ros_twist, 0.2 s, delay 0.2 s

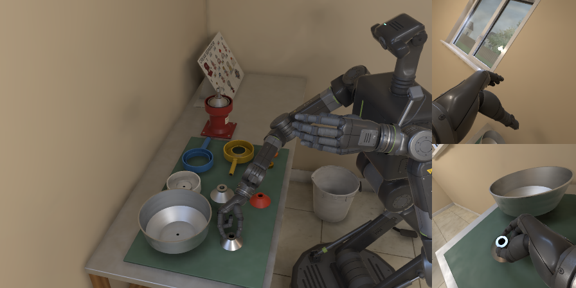R 566 118 39, 3 77 -64, 100 -5 -1, 16, tips 15 25 124, 15 69 125, 7 44 70, -10 40 62, -21 39 56. L 416 310 600, 66 -75 -10, -72 -59 -36, 96, tips 15 12 123, 21 -106 124, 4 -106 125, -13 -107 122, -28 -104 102. Base. Camera 718 999 1064, -10 -80 -59, -99 15 -3

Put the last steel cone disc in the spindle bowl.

right_twist: {linear: {x: -0.002, y: 0.002, z: 0.016}, angular: {x: 0.00, y: 0.00, z: 0.00}}
right_gripper: {position: 0.001}
right_thumb: {thumb_x: 0.000, thumb_y: 0.000, thumb_z: 0.000}
right_index: {index_x: 0.000, index_y: 0.000, index_z: 0.000}
right_middle: {middle_x: 0.000, middle_y: 0.000, middle_z: -0.007}
right_ring: {ring_x: 0.004, ring_y: 0.001, ring_z: -0.006}
right_little: {little_x: -0.002, little_y: 0.002, little_z: -0.007}
left_twist: {linear: {x: 0.000, y: 0.000, z: 0.000}, angular: {x: 0.00, y: 0.00, z: 0.00}}
left_gripper: {position: 0.096}
left_thumb: {thumb_x: 0.000, thumb_y: 0.000, thumb_z: 0.000}
left_index: {index_x: 0.000, index_y: 0.000, index_z: 0.000}
left_middle: {middle_x: 0.000, middle_y: 0.000, middle_z: 0.000}
left_ring: {ring_x: 0.000, ring_y: 0.000, ring_z: 0.000}
left_little: {little_x: 0.000, little_y: 0.000, little_z: 0.000}
cmd_vel: {linear: {x: 0.000, y: 0.000}, angular: {z: 0.00}}
